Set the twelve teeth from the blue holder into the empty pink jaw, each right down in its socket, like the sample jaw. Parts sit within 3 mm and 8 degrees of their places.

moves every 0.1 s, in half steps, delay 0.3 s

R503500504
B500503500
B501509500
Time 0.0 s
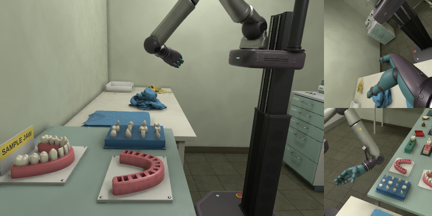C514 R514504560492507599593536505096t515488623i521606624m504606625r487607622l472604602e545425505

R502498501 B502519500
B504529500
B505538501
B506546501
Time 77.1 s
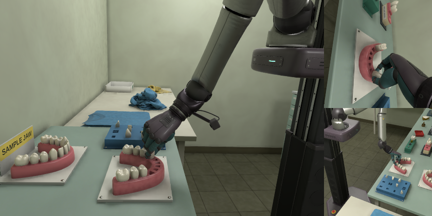C514 R494574406461587529441501419009t516529624i516560626m507545563r490543555l478542551e550450380

R503488504t500498500i500503500
R500476504500502500500t500496500i500504500
R494452515500512500500t500492500i500510500m500500502r500499502l500499501
R487438529500522500500t499493500i499509500m500499506r500498506l501498505
R472440553500536500500t499497500i499506500r500499504l501499504
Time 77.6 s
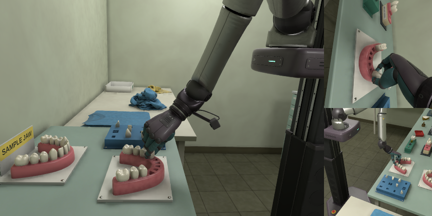C514 R494572406462587530441501420014t516526625i516564626m507545563r490543555l478542551e550449380

R462454573498544499500t499500500i499501500m499500506r500497504l501498504
R454472589498550499500m499500505r500499505l501499504
R451484594497554501500t500501500m500500502
R450492596499554502500m500500502r500501503l500501503
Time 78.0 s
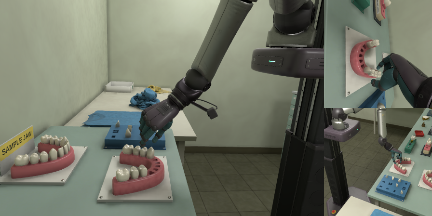C514 R491565413467588535429501429022t515521625i515572626m506544569r490541560l478540555e550440383

R450494596499554502500m500500502r500500502l500500501
R449496597500554500500l500500501
R449498597500554500500
R449502597500554500500m500499501
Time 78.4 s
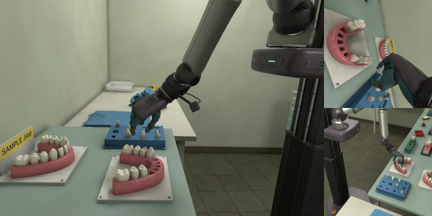C514 R483563427478588542412501453021t515522625i515572626m506544572r490541565l479539559e546440388

R451506594499552502500
R458514580499544502500
R467524562499536502500
R482542538
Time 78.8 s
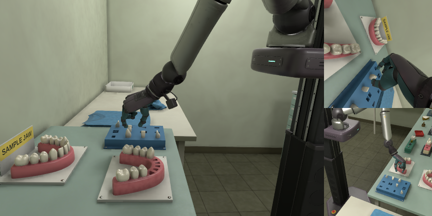C514 R476563443491588546402501480021t515522625i515572626m506543574r490540566l479539559e541443392

R492556519
R499556506
R501546503
R502530501
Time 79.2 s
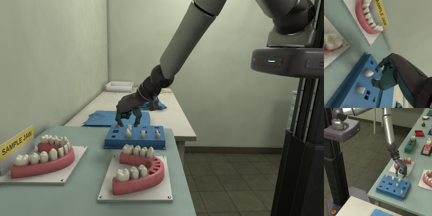C514 R471569450498588547400500496020t515522625i515572626m506543574r490540566l479539559e538451392

R501516503
hold
hold
R502500501
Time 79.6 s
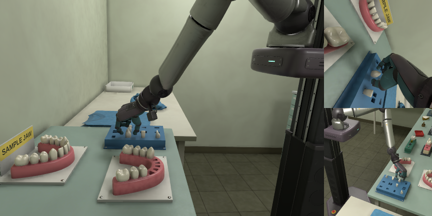C514 R471575450498588547400500496020t515522625i515572626m506543574r490540566l479539559e537458392

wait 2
R502502501t500505500i500494500
R504504502500502500500
Rt500505500i500493500
Rt499505500i500493500
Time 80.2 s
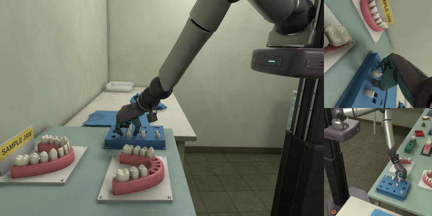C514 R471575450498588547400500496019t515523625i515571626m506543574r490540566l479539559e537458392

Rt500505500i501493500
Rt500505500i501492500
Rt501503499i501494498
R501498503t501510497i502488496m500500498r500500498l500500498
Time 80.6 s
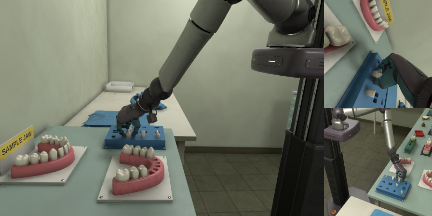C514 R471576450498588547400500497009t515529625i515563626m506543574r490540566l479539559e537459391

R503492504t502517494i503483493m500500497r500500497l501500497
R503480504t501512496i502487495m500500497
R502458501t500507498i501492497m500500497r500500497l501501497
R502440501500498500500m500500497r500500497
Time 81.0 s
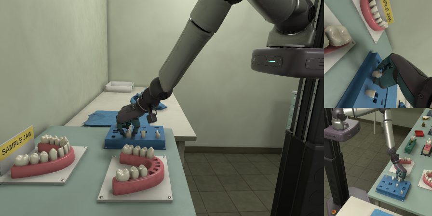C514 R471576450498588547400500497008t515530624i516561626m506543572r490540564l479539558e537459391

R505426494500488500500i501493498m500500497l500500498
R510422485500478500500m500500497r500500497l500500498
R517430473500466500500
R521446459500458500500t501508498m500500497r499501498l500501498e510424523
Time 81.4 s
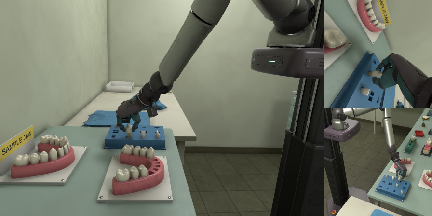C514 R471568450498588547400500495008t515529624i516561625m506543569r491540561l479540555e538451392

R523464451500452500500
R526478446500450500500
R526488446500448500500m500501498r500501499l500501499
R526494446498448499500
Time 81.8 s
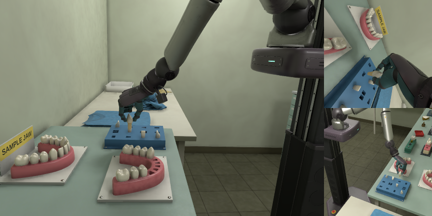C514 R474559445488588546403500475008t515529624i516561625m506544565r490541558l479540553e540438396

R527498449498448499500t501509498i501491498r500501499
R527498449498450499500t501508498i501492498r500501499
R527500449497450501500t501509498
R528500447498450499500t501508498r500501499
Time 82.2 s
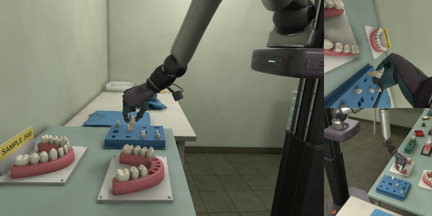C514 R477557436476588541414500449009t515529624i516561626m506545564r490542557l478541552e540434399

R527498449500448500500
R525498448500448500500
R524498449500448500500e498500504
R524500449498450499500
